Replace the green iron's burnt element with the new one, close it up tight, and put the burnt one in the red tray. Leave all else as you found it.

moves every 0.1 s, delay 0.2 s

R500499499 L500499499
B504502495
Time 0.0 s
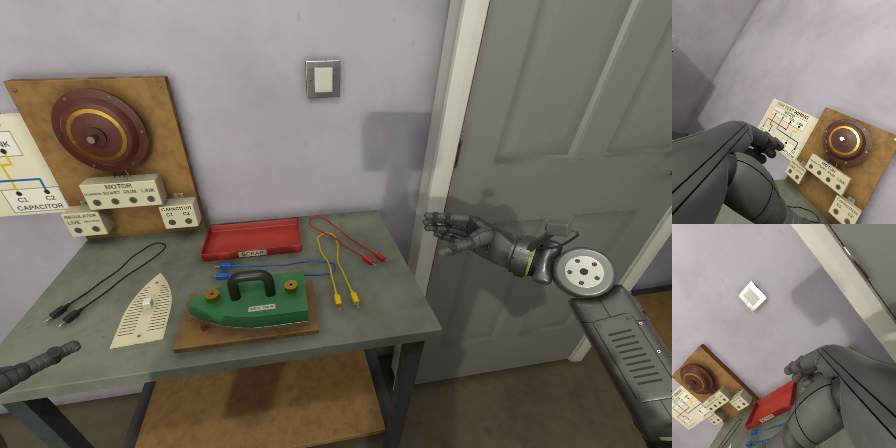C533 R538573359401510504503499600081t513490603i518589604m503590605r489590602l476588586e595607271 L406575311511517598595528485081t513510603i518411604m503411605r489410602l476412586e420628211 E473533

B513506481
B526512463
L496502501 B538517447
B546520438
B548520435
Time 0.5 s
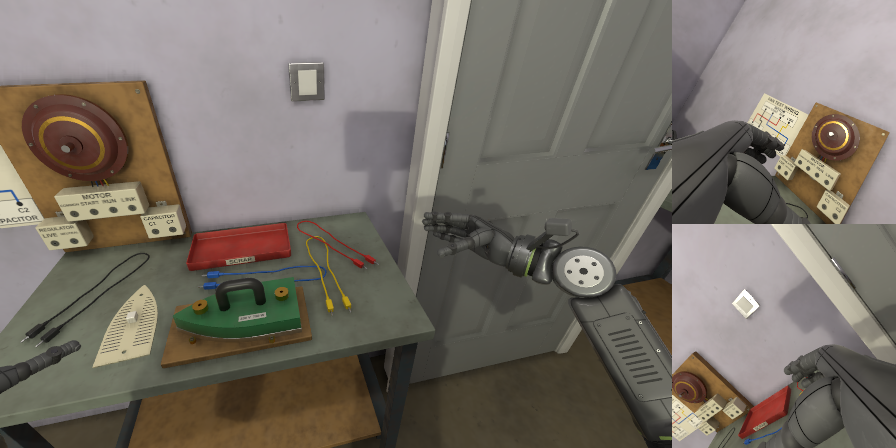C533 R537572360401509504503499600081t513490603i518589604m503590605r489590602l476588586e595607273 L406574311511517598595528485081t513510603i518411604m503411605r489410602l476412586e421628210 E473533

R500500500 B544519439
B537516448
B526511463
B512505482
hold
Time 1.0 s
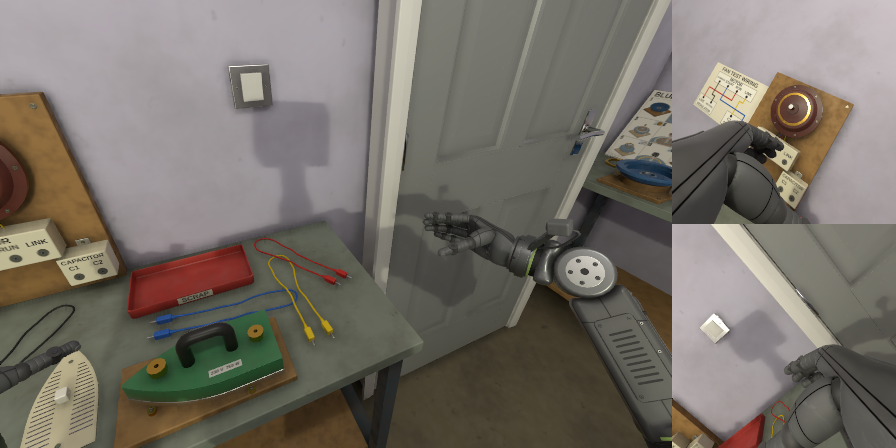C533 R538572359401510504504499600081t513490603i518589604m503590605r489590602l476588586e596607270 L406575311511517598595528484081t513510603i518411604m503411605r489410602l476412586e421628211 E473533

hold
hold
hold
hold
hold
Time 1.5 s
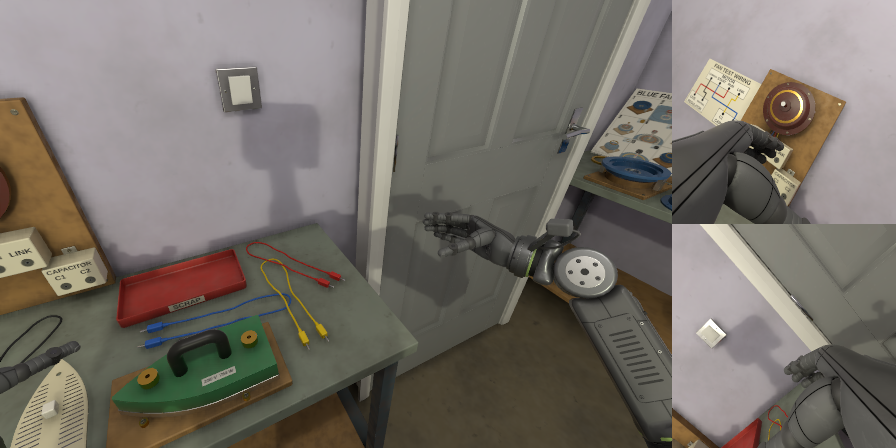C533 R538573359401510503503499600081t513490603i518589604m503590605r489590602l476588586e595607271 L406575311511517598595528484081t513510603i518411604m503411605r489410602l476412586e420628212 E473533

hold
R500499498
hold
hold
R500501499 L500501499
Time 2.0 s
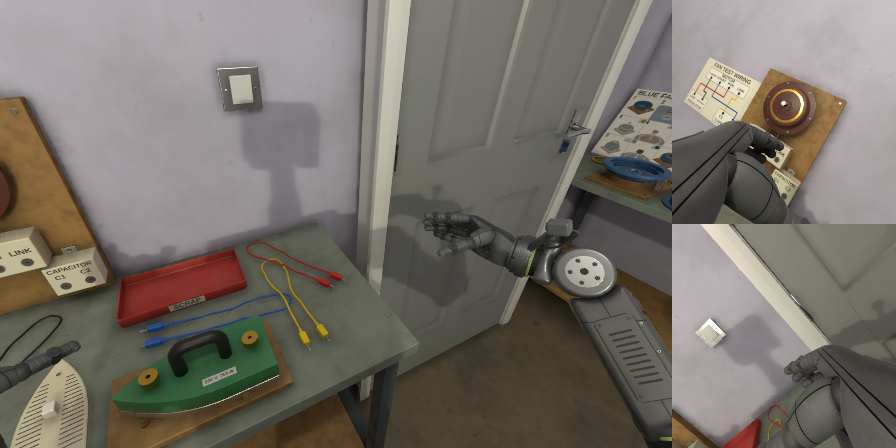C533 R538573359401510504503499600081t513490603i518589604m503590605r489590602l476588586e595607271 L406575311511517598595528484081t513510603i518411604m503411605r489410602l476412586e420628212 E473533

R500506498e500507500 L500507498e500507500
R500515498e500516500 L500515498e500516500
R499522499e500523501 L499523499e499524501
R499523499e501525501 L499524499e499526502
R500519499e501521501 L500520499e499521501
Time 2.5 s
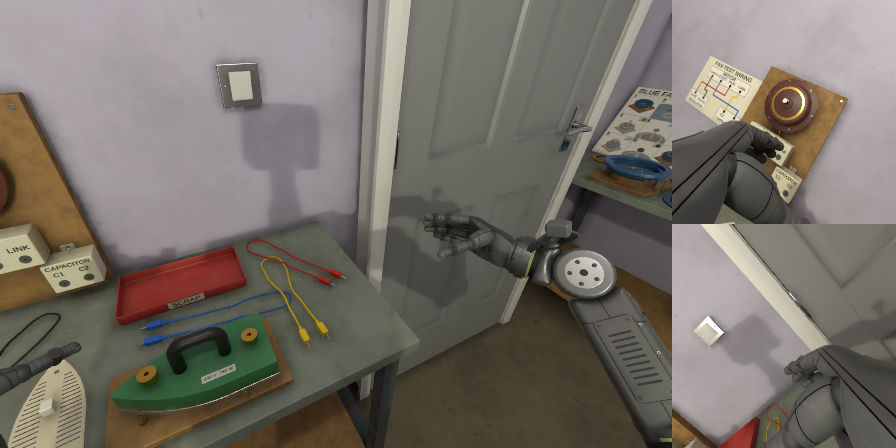C533 R538573359401510504503499600081t513490603i518589604m503590605r489590602l476588586e595606271 L406575311511517598595528484081t513510603i518411604m503411605r489410602l476412586e420627211 E473533

Le500513501
R500504498
hold
hold
L499500499
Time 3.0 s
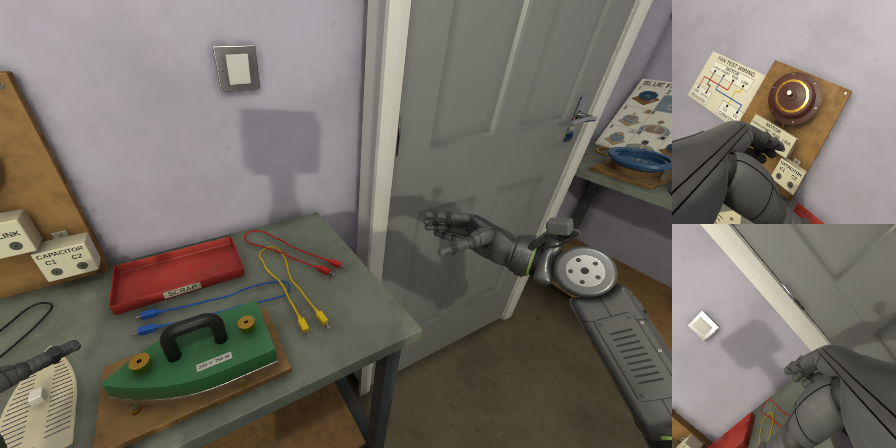C533 R538572359401510504503499600081t513490603i518589604m503590605r489590602l476588586e595607271 L406574311511517598595528484081t513510603i518411604m503411605r489410602l476412586e420628212 E473533

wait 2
E511507
E536525
E567547
E590564
E593566
E573552
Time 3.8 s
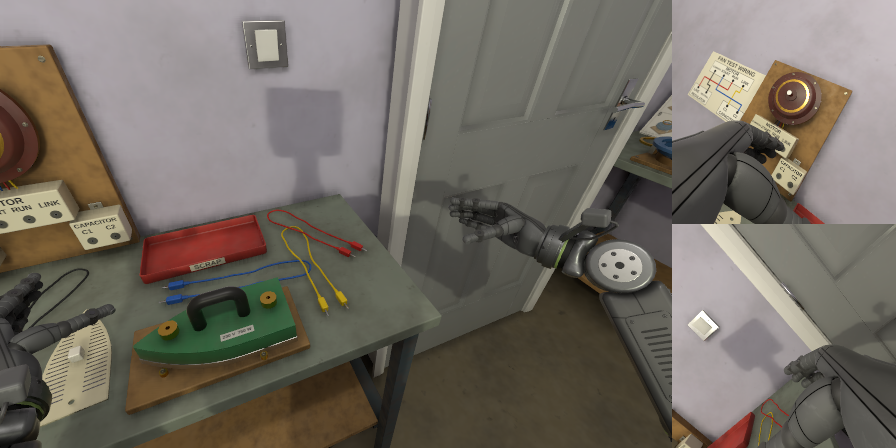C540 R558570352402510520520499598081t513490603i518589604m503590605r489590602l476588586e601605255 L421572326527517595591528469081t513510603i518411604m503411605r489410602l476412586e418626225 E482540

hold
hold
hold
hold
hold
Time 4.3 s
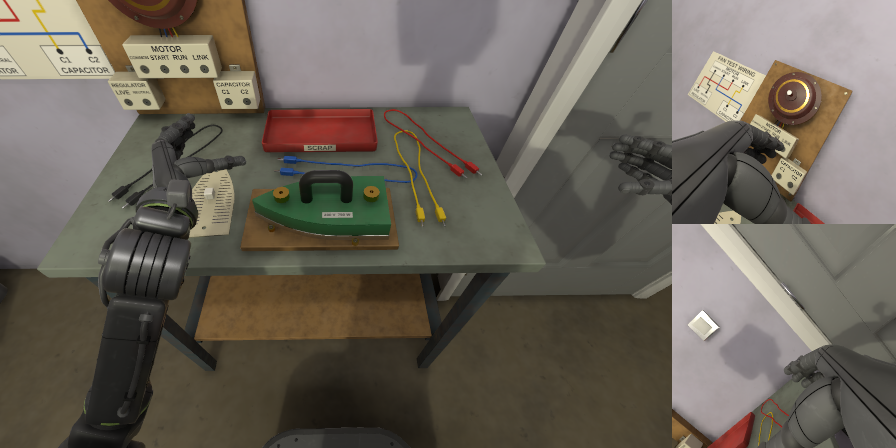C552 R591566330413510548548499588081t513490603i518589604m503590605r489590602l476588586e603601226 L452568347554517583578528444081t513510603i518411604m503411605r489410602l476412586e420622251 E500552

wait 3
Ri501500500r500493501l500499501
Rm501500500r500468497l501483506
Ri502500500m502500500r501447475l505456499
Rr502454458l506447476
Rr502476461l504464460
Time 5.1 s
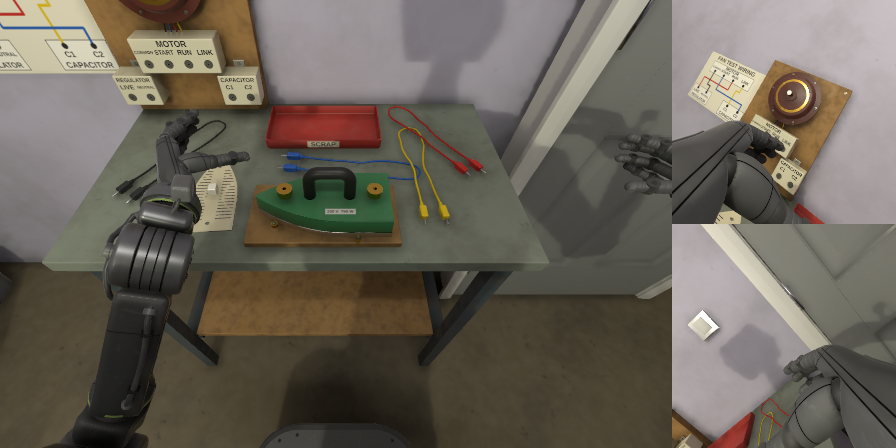C552 R592566330413510548549499587081t513490603i519589604m504590605r489569602l477578590e603601225 L453568347554517582577528443081t513510603i518411604m503411605r489410602l476412586e420622252 E500552

Rr501495478
Rr500500491l500500484
Rr500500495l501500496
Rr500500498l501500498
Rr500500498 Li501500500r500507501l500501501
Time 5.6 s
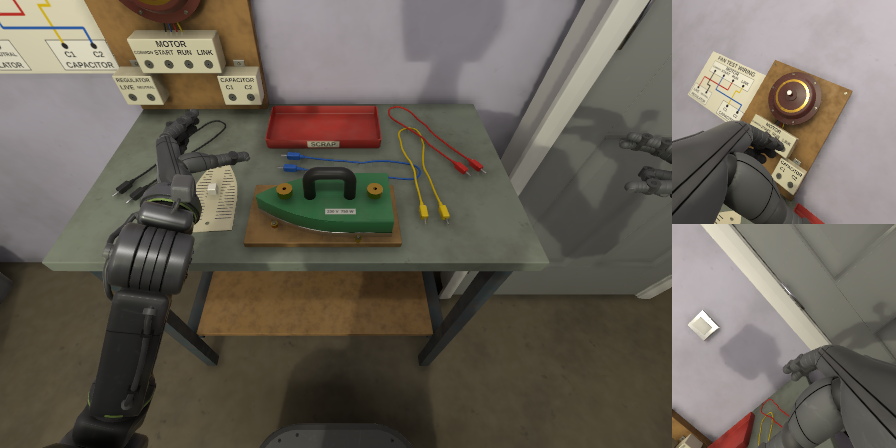C552 R592566330413510548549499587081t513489603i520589604m505590605r491534557l482532552e603601225 L453568347554517582577528443081t513510603i518411604m503411605r489410602l476412586e420622252 E500552

Rr500500499 Lm501500500r500532497l501517506
Li502500500m502500500r501553476l505544499
Lr502547460l506553476
Lr501524458l504536460
hold
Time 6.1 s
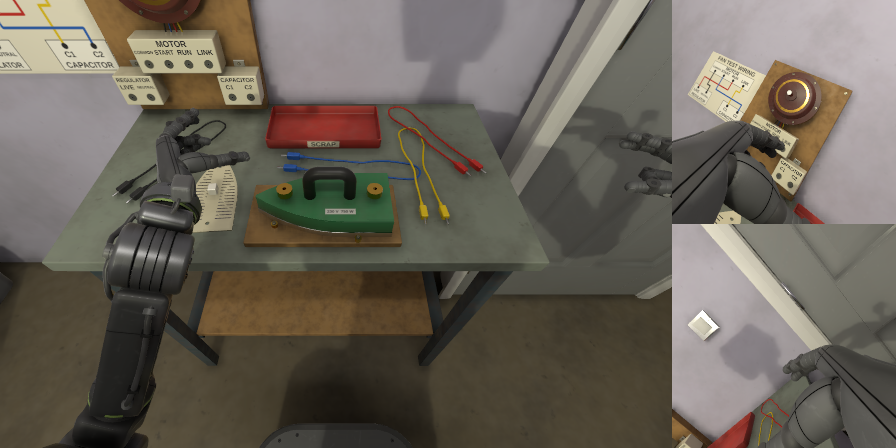C552 R592566330413510548549499587081t513489603i520589604m505590605r492534556l483533550e603601225 L453568347554517582577528443081t513510603i519411604m505411605r491454591l480443590e420622252 E500552

Lr500500493l500499485
Lr501500498l500500496
R495498500501498498500t500505501i500492501m500494500 L499499498500502502500t500495501i500508501m500506500r501500498l501500498
R486498501502496494500t500511501i500486501m500489500 L499498498500506505500t500489501i500514501m500511500
R476497503504492490500t500511501i500486501m500488500 L499497497500512509500t500489501i500514501m500512500
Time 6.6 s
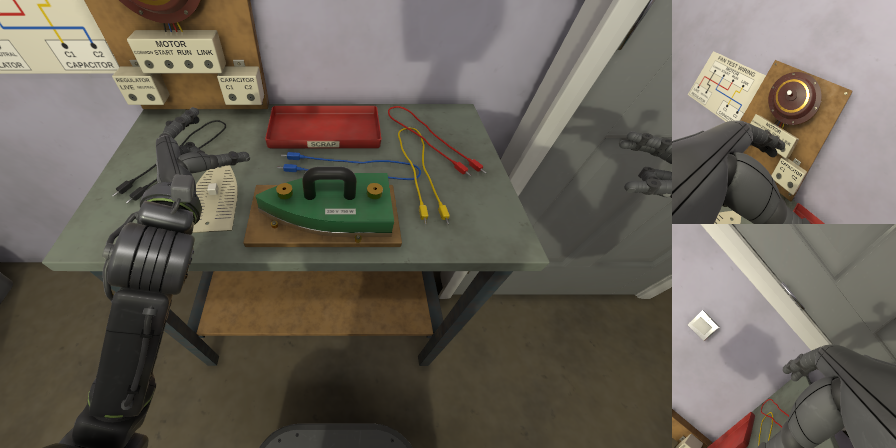C552 R592566330413510548548499587081t513489603i520589604m505589605r492534556l483533550e603601225 L453568347554517582577528443081t513511603i520411604m505411605r492467558l482467552e420622252 E500552

R466496505506489486500t500513500i500489500m500488500 L500495496499517512500t500487500i500511500m500512500l500500499
R457494507508486482500t500512500i500489500m500488500 L500494495499522516500t500488500i500511500m500512500
R450494508510484479500t500512500i500489500m500488500 L501493494499525519500t500488500i500511500m500512500
R445494508511483477500t500512500i500490500m500488500 L501493494499527520500t500488500i500510500m500512500e421433504
R443494508511482477500t500504500i500495500m500495500 L502493494499528521500t501486499i500505499m500506499r499500499l500500499
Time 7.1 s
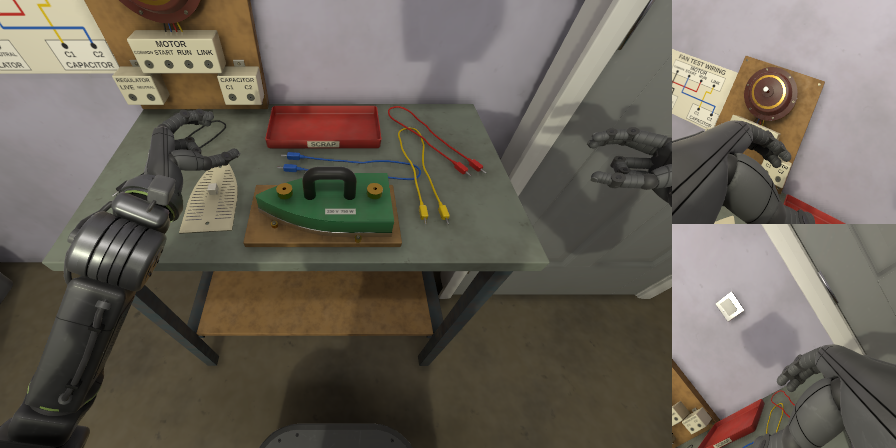C552 R580566332410522537535485593050t513507605i520568606m505571605r492534556l483533550e605599229 L454567346567527569558539429049t513493605i520432606m505429605r492466555l482467550e404615253 E500552

R442494508510481476500t500503500i500497500m500495500 L502493494498529521500t500501500i500502500m500501500r499500500l500499500
R442494508510481476500t500503500 L503492493498529521500t500499500i500501500m500502500l500500501
R444494508511481476500t500504499i500497499m500497499l500500499 L502492494498528521500t501487497i499508499m500508498r500499500l500500499
R446494508511482477500t501516497i499492498m500492498r500500498l500500498 L500492495498526520500t503468489i498517496m500516495r500500498l500500498
R450494507510484478500t500502500i500499500m500498500r500501500l500501500 L498492496499524518500t500497500i500501500m500502500r501500500l501500500
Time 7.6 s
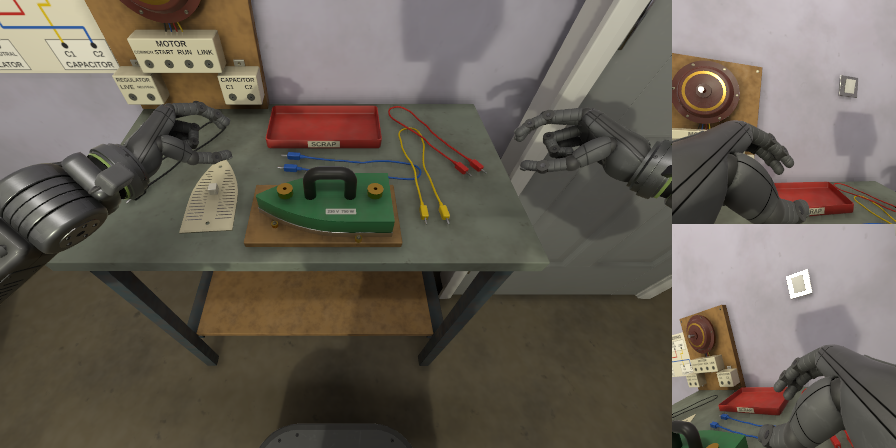C552 R554564336416551517497464593031t513517604i520560605m505561605r492533556l482533550e613589246 L457565342577553535506548412028t513481604i520441605m505439605r491466555l482467550e372576257 E500552

R455494506508486481500t500498501i500503501m500502501l500500501 L499492496499522516500t499512503i501493501m500495502r500500501l500500501
R461495504507488484500m500504501r500500501l500500501 L501493495500520514500
R468496504506489487500 L503494495500517512500
R476497503505492490500 L503495496500513509500
L502497497
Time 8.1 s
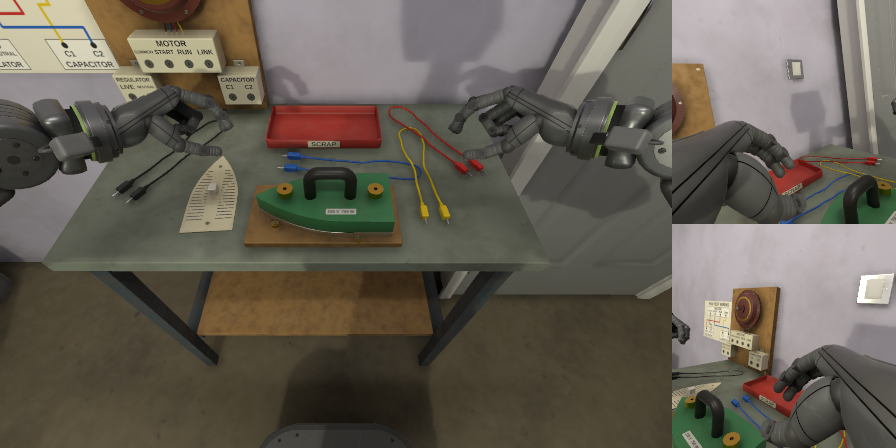C552 R537563338429570509469458585029t513519605i520560606m505560605r492534556l482533550e613582261 L456564340570570513472544415027t513480605i520440605m505440605r492466555l482467550e370563260 E500552

hold
hold
R500499498
hold
R499500499500501500500 L501500499
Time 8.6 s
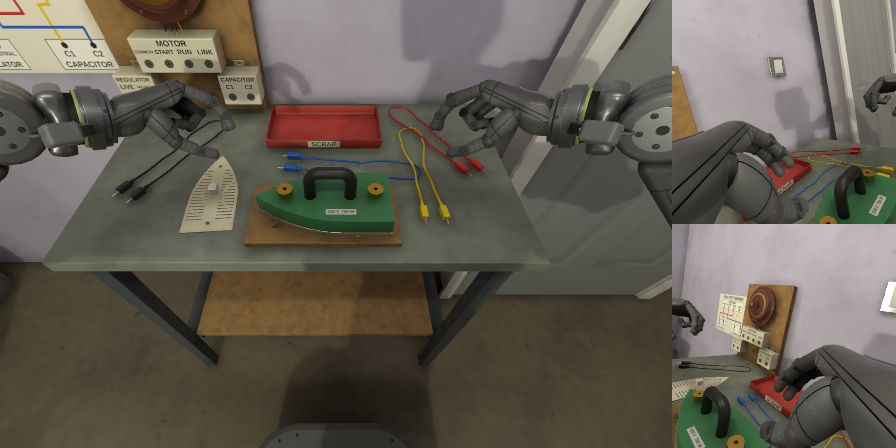C552 R533563339433574507462458582030t513518605i520561606m505560605r492534556l482533550e611582269 L457563339567574507462542418030t513482605i520440605m505440605r491466556l482467550e371564264 E500552

R497503500498504498500 L503503500499499503500
R494506501496509496500 L507506501498499505500
R490510501493515494500 L510510503497498508500
R486514502491519492500 L513513504496497511500
R483517503489524490500 L515516504495496513500
R481519504488527489500e484491533 L518519505494496515500
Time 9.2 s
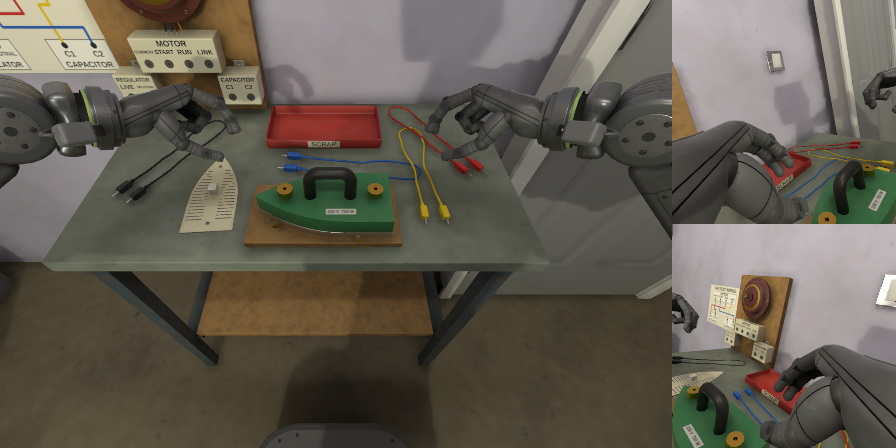C552 R531565339437577509467463587030t513518605i520561606m505560605r492534556l482533550e610581270 L458565340563577506461539417030t513482605i520440605m505440605r491466556l482467550e373565267 E500552

R480519505488529488500e481484539 L520521505494496516500
R479518504488528488500e485460542 L521522506494496517500
R479517504489527488500e490430542 L520520506494496517500
R481517504489526489500e490405539 L518518505495496515500
R485518504489526489500 L516517504495496514500
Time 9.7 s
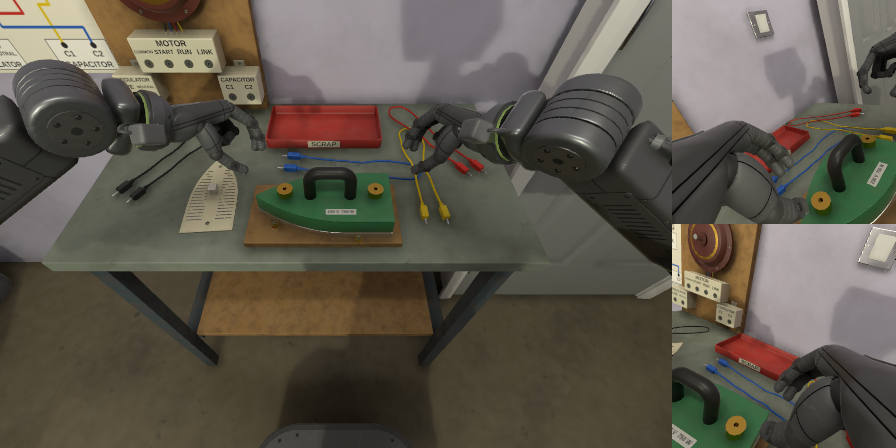C553 R523573341454588515498482598030t513518605i520561606m505560605r492534556l482533550e604575283 L465574342545589502459523412030t513482605i520440605m505440605r491466556l482467550e379568278 E500552

R487518505489526489500e463395530 L515516504495496513500e519494525
R489516505489525489500e453407525 L514515504496497512500e517488523
R491513505491522490500e449424519 L512513503496498511500e515487520
R493510504493519492500e453447514 L511511502497498509500e513490517
R493508503494515493500e460464510 L510509502497498507500e512491514
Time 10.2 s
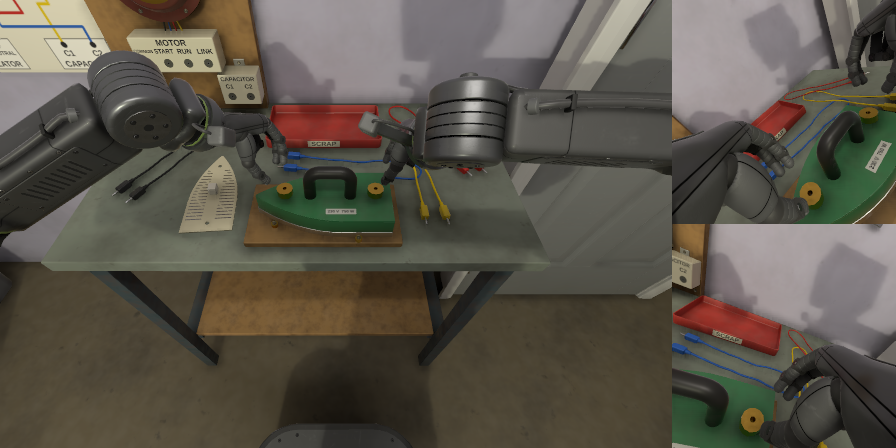C553 R515581343474596513532496595030t513518605i520561606m505560605r492534556l482533550e594536298 L472581344526596497460508408030t513482605i520440605m505440605r491466556l482467550e388567290 E500552

R495506502496510495500e471479507 L507506501498498505500e509493510
Re483490504 L504503500
R499501499499502499500
hold
hold
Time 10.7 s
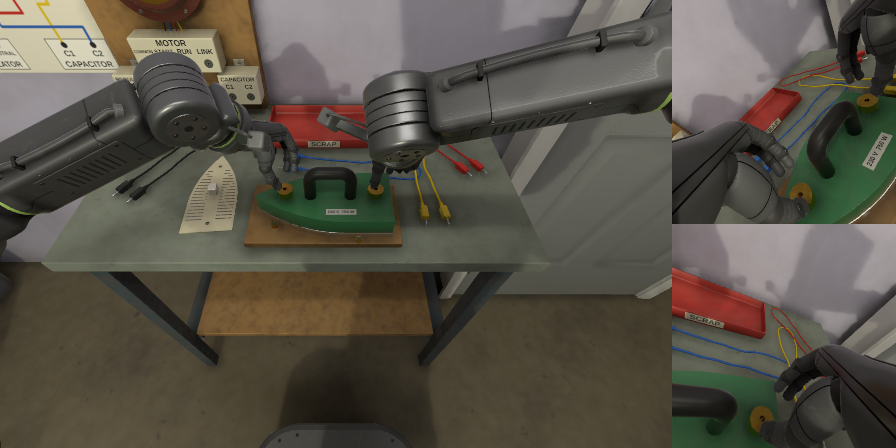C553 R513585345485598509550500587030t513518605i520561606m505560605r492534556l482533550e579520302 L475585345517598493462500407030t513482605i520440605m505440605r491466556l482467550e393563295 E500552

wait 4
R500499498
hold
hold
hold
R500503499500507500500e489493502 L500503499501507500500e497496498
R500507499500514500500e478486503 L500507499501515500500e494493496
R499511499500522500500e465480504 L499511499500522500500e494495495
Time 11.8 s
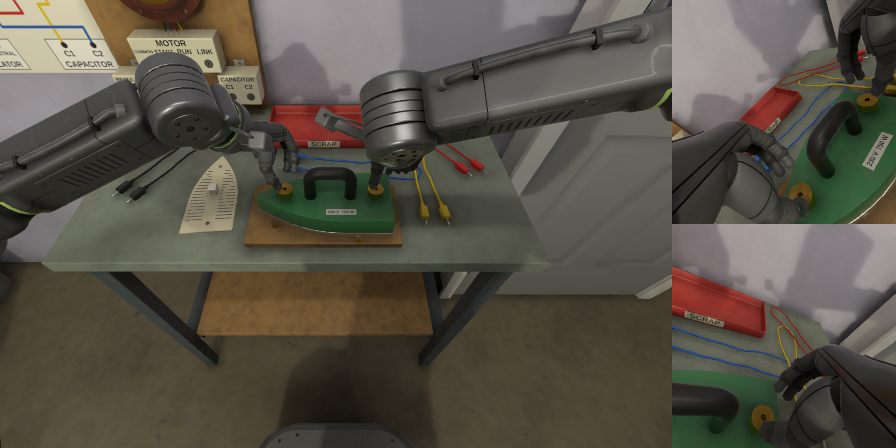C553 R513585344485598509551500586030t513518605i520561606m505560605r492534556l482533550e578520302 L475586345516598493462500407030t513482605i520440605m505440605r491466556l482467550e393563295 E500552

R498513499500526500500e459480504 L498513499500526500500
R498514499500527500500e456483503 L499513500500527500500
R498513499501526500500e457484501 L499513500500526500500
R499510499501522500500e462487500 L500510500501522500500
R500507499500517500500e469490499 L500507499501517500500
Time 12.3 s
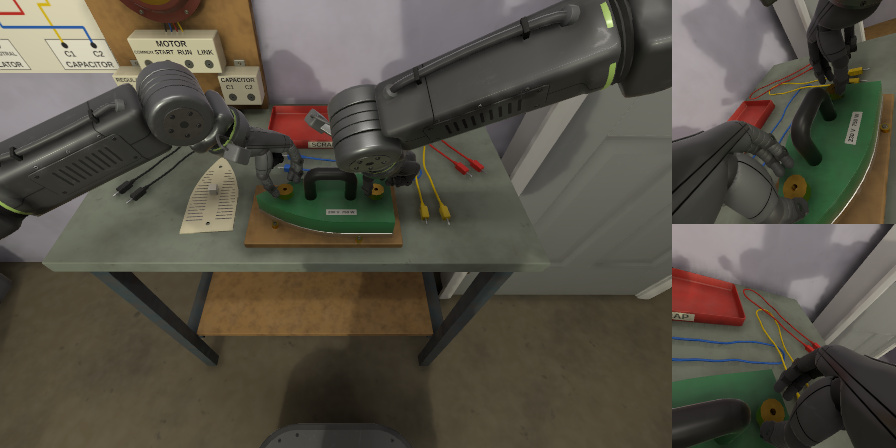C553 R513591345488598513575501566030t513518605i520561606m505560605r492534556l482533550e566513303 L474591345513598489434500425030t513482605i520440605m505440605r491466556l482467550e391562294 E500552

R500504499500511500500e480494499 L501504499501511500500
L501502499
hold
hold
hold
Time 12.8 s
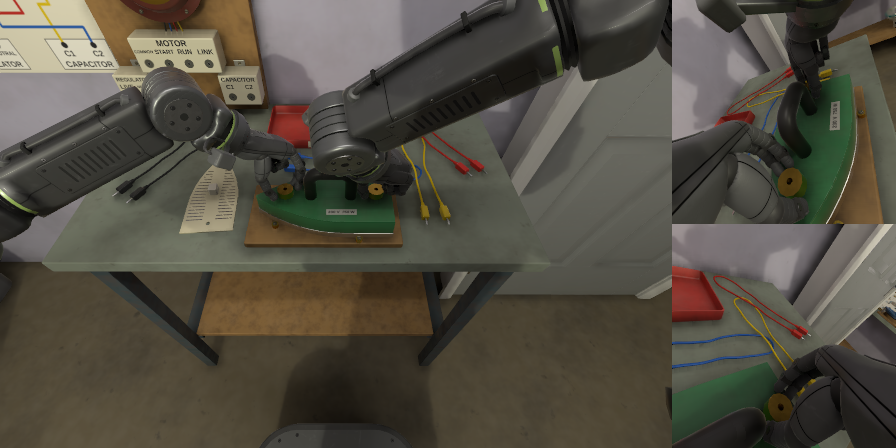C553 R512593345491598515587500549030t513518605i520561606m505560605r492534556l482533550e554509303 L474593345511599487421501439030t513482605i520440605m505440605r491466556l482467550e392564294 E500552

hold
R501499499500499500500t500504500i500496500m500497500 Lt500496500i500502500m500502500
Rt500507500i500494500m500495500e496496498 L500500498500499500500t500493500i500504500m500505500
R501500499500499500500i500494500m500495500 Li500504500
Rt500501500i500495500m500495500 Lt500499500i500504500m500505500
R501500499500499500500t500509498i500496499m500497499r500500499l500500499 L501500498500499500500t500498499i500501500m500501500
R501500499500498500500t501520493i499491496m500493496r500500498l500500498 Lt501488497i499505499m500506498r500500499l501500499
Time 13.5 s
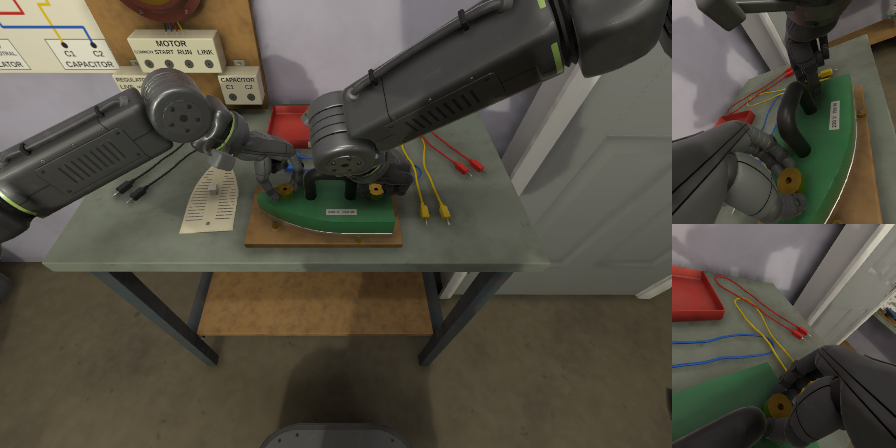C553 R512593345491598515586500550022t513521605i520556606m505557605r492534556l482533550e553508302 L474594345511599487421501438023t513478605i520442605m505443605r491466556l482467550e392564294 E500552

R501500498500497500500t502528489i498488495m500490495r500500497l501500498 L501500498500497500500t502476492i499510497m500510496r500500497l501500498
R501499498500495500500t502526490l501500498 L501499498500494500500t503470488i498514496m499514494
R502499499500488500500t502527489i498488496m499488495r500500498l501501498 L501499499500487500500t503472488i498514495l501500498
R503499499500478500500i498487496r500500498 L501499499500478500500t503472488i498515495m499515493r500500498l501500498
R503499500500459500500r500500498l500500498 L501499498500460501500t503479493i499511497m500511496r500500498
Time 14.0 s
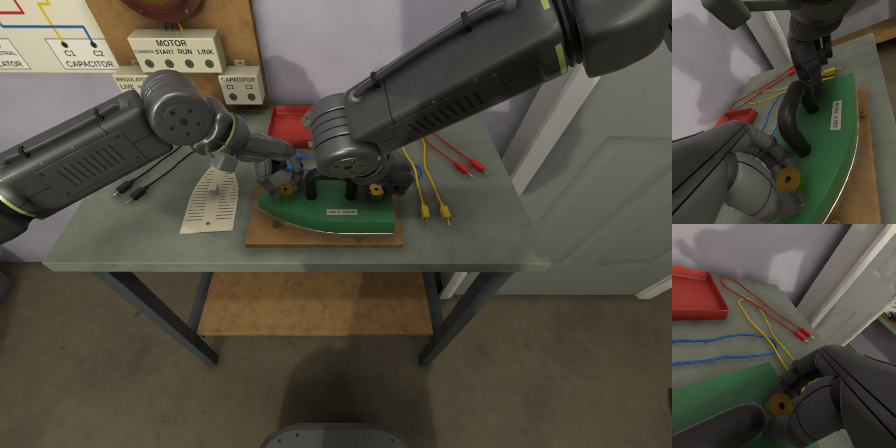C553 R512594344491599514584500554019t514524604i520554605m505556605r492534553l483533548e554508302 L474594344512599487424501435019t513475604i520444605m505444605r492466553l482467548e391564293 E500552

R502500500500443501500t500527488r500500498l500500498e562513493 L501499498500444501500t504480493i499510497r500500498l500500498e504490506
R502499500500436501500e577529493 L501499498500436500500t504481493i498510497r500500498l500500498e510476515
R502499500500437501500t497526489i499488496m501490496r500500498l500500498e579540492 L502499498501437499500t505479493i498511497r500500498e518459523
R502499500501440500500t496525490r500501498 L504499498500440499500t505477491i497512496m500513495r500500498l500500498
R502500500501440501500e554532486 L503500498500441500500t506475490r500499498e551399528
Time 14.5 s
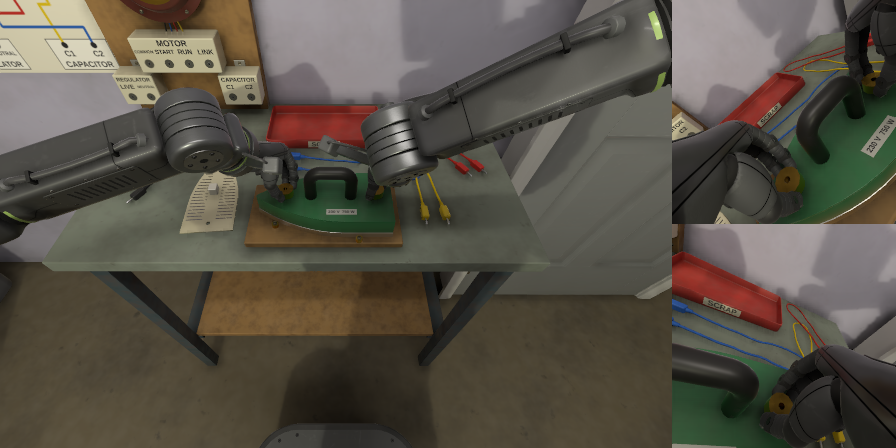C553 R512594345484599505533501594018t517524604i519554605m504555604r492534550l482533545e571510300 L474594344516599496480499402019t511475604i521444605m504444605r492466550l482467545e392561295 E500552

R502500500500439501500t497523491i498489497m500490497r500501499l500501499 L501500498500440501500l500499499e570385523
R503500501500441501500i498491497r500501499e526519491 L498499499501440502500t509475490i498512496m500517493l500499499e581395513
R502499502501444502500t500521492e520531498 L498499499501442502500t510475489i498514495m500518492r500499499e583421505
R501499502502448503500m500489496l500501499e520551504 L498499499500446502500t508474489i498515495l500499499e578446500
R501499502501461503500t500520493r499501499 L500498500500461502500m501515494e557467498
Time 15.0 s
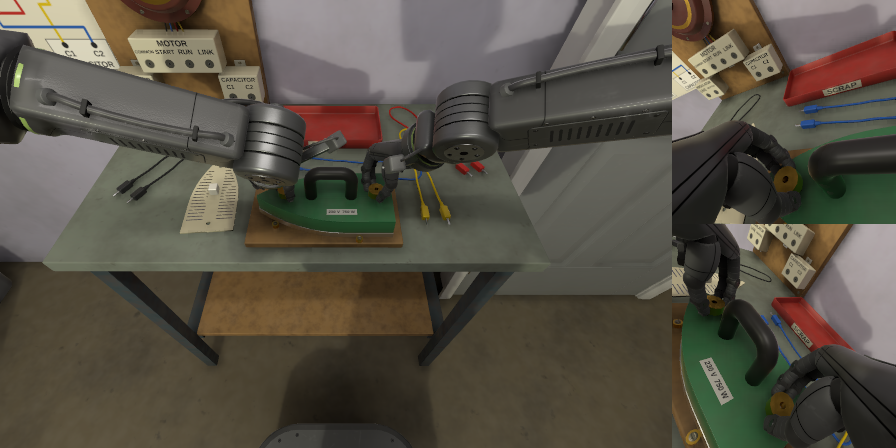C552 R512594344487599489450503587019t513524604i520554605m505557605r492535548l482534543e591521295 L475594344515598510560499420018t511474604i520444605m504443605r492466548l482466543e411525305 E500552

R501499502501477502500 L500498500500477501500t502472488m501513495r500499499
Rt499521492i499489496
Rt498523491
Rt498525490i498488495m500489495 Lt501473489i498514496m500512495
Rt499526489m500488495 Lt501475490i498513496
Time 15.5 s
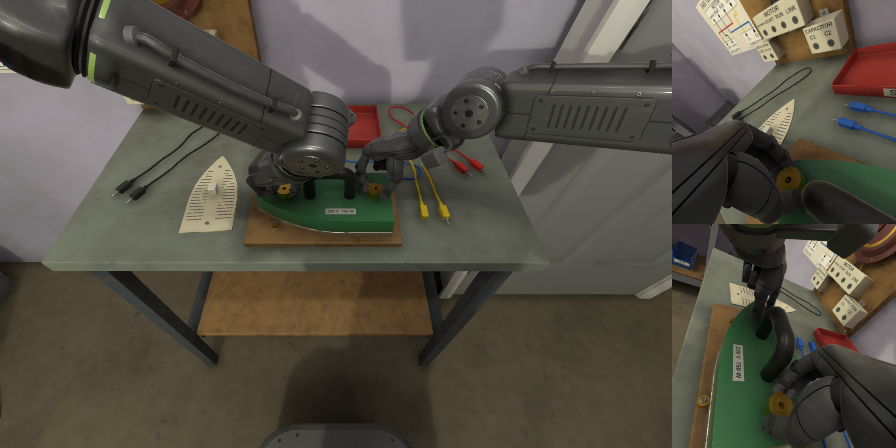C552 R512593345490598486419500559019t514524604i520554605m505556605r491536547l482535542e595534296 L474593345508598516588500453018t515476604i520444605m504445605r492464547l482465543e432511304 E500552

Rt499516495i498493498m500492497 L500499500499501500500t501484495i499508498m500507497
R501499500500502500500t500503499i500499500m500499500 L500499500499502500500t500497500i500501500m500501500e503496498
R501499500500506500500t500499500i500501500m499501500 L500499500499506500500t501501500i500499500m500499500e504490495
R501500500500515500500t500499500i500501500m499502500e501493497 L499499499500514500500t501501500i500498500m500499500e499487492
R501500500500526500500t500498500i500502500m500502500 L499500500500527500500t501501500i500498500m500498500
R501500498500539499500t499498500i500502500m500503500e499490498 L499499500500544500500t500501500i500497500m500498500
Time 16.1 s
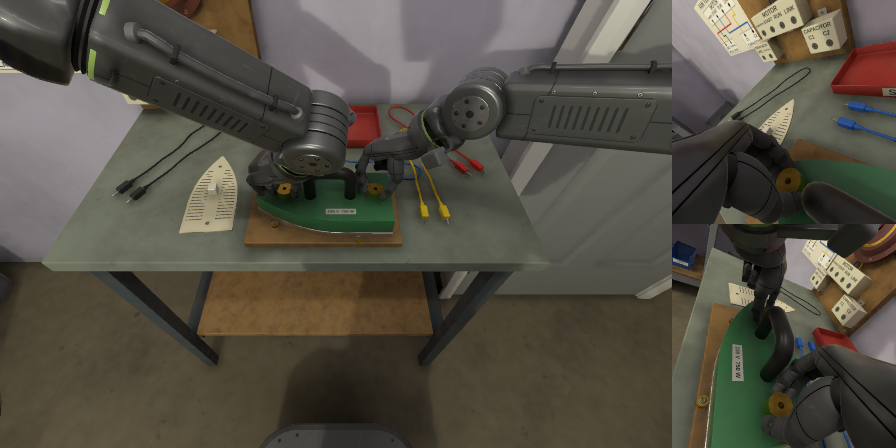C553 R512593345490598486420500560021t515522604i521555605m506557605r491536547l482535542e596534296 L474593345508599515587500451021t514478605i520443605m504444605r492464547l482465543e433509303 E500552

R500498498500550499500t499496500i500503500m500503500 L499499500500558500500t499505499i500496500m501495500r500500501l500501502e435517491
R499497498501558500500m500502500 L498499499500569499500t498505499i500498500m501496500r500501503e414539489
R499497500502558501500t500498500i500501499 L497499500500568499500i500499500m501498500r500503504l500502505e413550486
R498497503502542501500m500499500 L496498503502549499500t499501500r500501505l500500503
R500498505t500499500i500501500m500500501r500498502l500499501 L498498505l500500502
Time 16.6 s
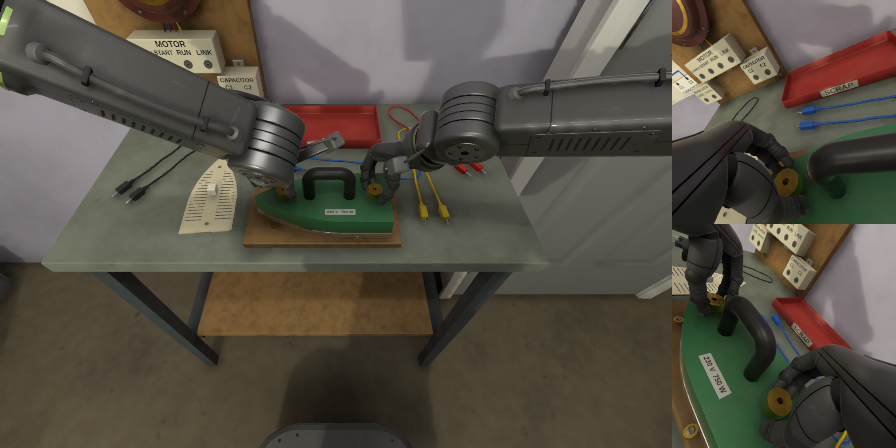C552 R512594344485599492464502593029t514518604i521560605m505561605r491536547l482535542e594530296 L474593345515599506541499409030t514482604i520439605m504439605r492465548l482466544e415511300 E500552

R506499507t499500500i499501500r500498505l500498504 L505498507r500500503l501500501
R510499509t499500500i499501501 L510499509500502500500r500500503l501501503
R510500513 L510499514r500500502
R506500518t499504499l501500501 L506500518t500497500
R500500521t499507499m500500499r500500501l501500501 L500500521t500494500
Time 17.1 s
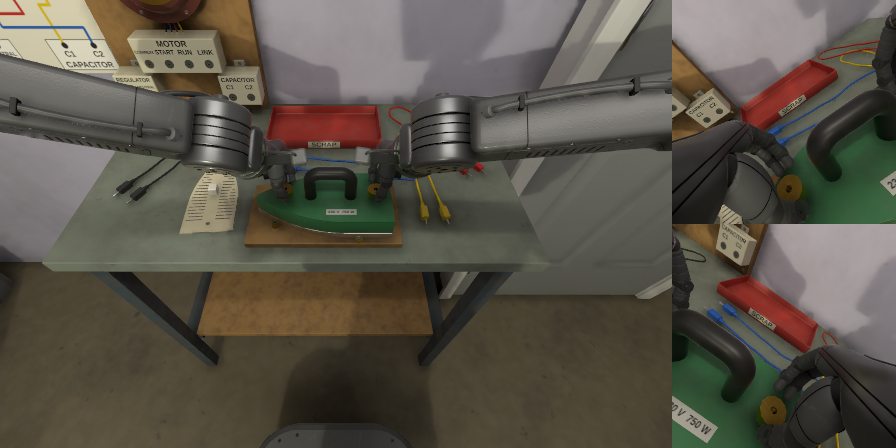C552 R514593347482598500500500600036t514513605i520561605m505561606r491534551l481533546e591529299 L476593347517599500499500400035t512486605i520439605m505439605r492466554l482467549e403520298 E500552

R494500521t500511499l501500501 L493500521t499490499
R487500516t504514500 L487500516t497487499
R483500507t507512499 L482500507t493486498
R482499494t506507500 L481500495t491490498
R486498484t503500500r500500501l500500501 L485499484t493496499
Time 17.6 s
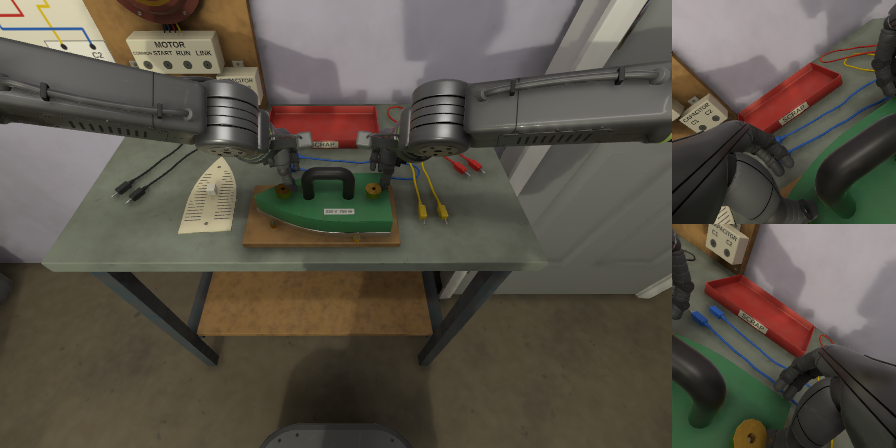C553 R513593354482598499500501600031t508517604i520561606m505561605r491534553l482533547e587530300 L475593354517599500499500400034t520486605i520439605m505439605r492466555l482467550e404521299 E500552

R495498479t500496501r500500502 L495498479t499503501
R503499478t499493501l500500501 L503499478t501506501e497497496
R509500481t497489502l500500501 L509499481t502506501
R514500485t493487502 L513500485t504508501
R517500493t491487501 L516499493t506508501
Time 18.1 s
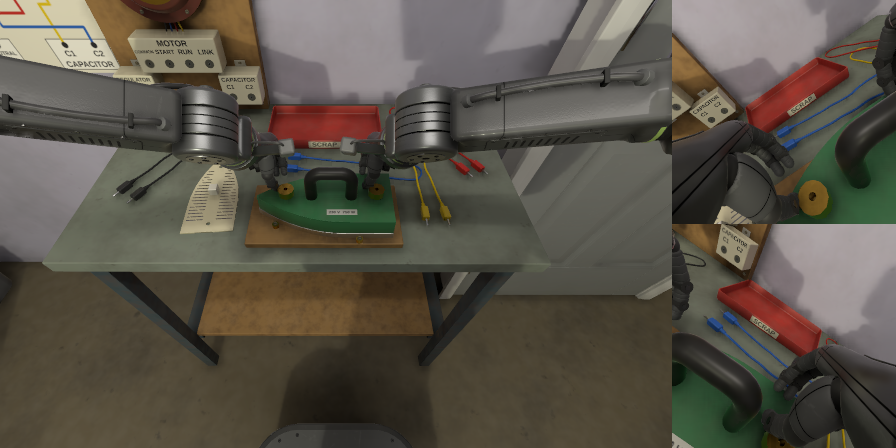C553 R510593349483598500500500600022t519526603i520561606m505561605r491534554l482533548e588530300 L471593349517598500499500400025t508476603i520439605m505439605r492466555l482467550e400521295 E500552

R517500502t490493500 L517499502t508505501
R512500512t493498499e505500497 L512499512
R506501518t500503500e498499501 L506500518t503499501
R499500519t503505500 L499500520t501497500
R494499518t505506500 L493500519t499495500
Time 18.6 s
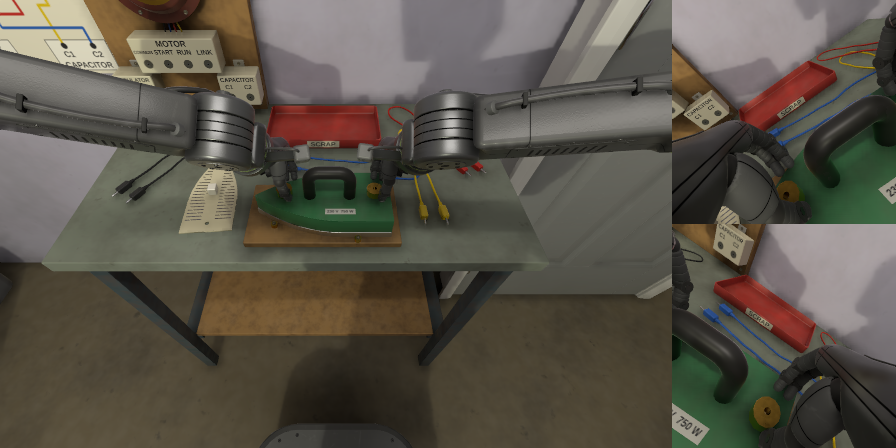C553 R515593349482598500500500600037t509512605i520561606m505561605r491534555l482533549e591530298 L476593349517599500499500400036t516488605i520439605m505439605r492466555l482467550e404521299 E500552

R488499513t506509500 L487499514t496492499
R483499506t508509500 L483500507t493491499
R481499495t508506500 L482500495t491493499e488499492
R484499485t508502500 L484500485t490497500
R492499478 L492500478t491501500
